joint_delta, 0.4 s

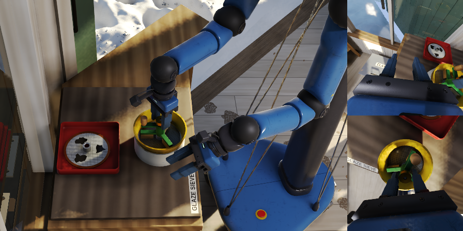R joints -38 41 61 0 -102 -168, 540 141 148, 0 0 -100, 43 -90 0, 38. L joints 26 -4 118 24 -63 153, 552 356 203, 84 0 -55, 0 -100 0, 43. Torso joints 769. Camera 831 1218 1507, -19 -61 -77, -97 23 6

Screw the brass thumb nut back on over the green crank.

R500499501500500500462
